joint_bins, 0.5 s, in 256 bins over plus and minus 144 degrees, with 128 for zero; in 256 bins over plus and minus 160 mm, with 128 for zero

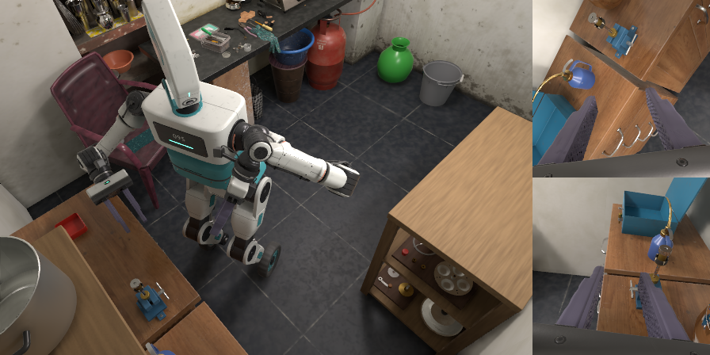R joints 45 31 -30 128 -110 71 1, 443 12 1077, 36 82 -43, 92 -40 0, 46. L joints 86 84 -35 131 -72 93 -19, 369 284 1157, 56 -26 -78, -81 -38 -45, 65. Torso joints 336. Base. Camera 765 689 2040, -53 -32 -79, -45 89 -5

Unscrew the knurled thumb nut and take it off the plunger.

121 123 125 115 124 113 114 92 128 106 116 123 112 133 91 93 129 128 128 128
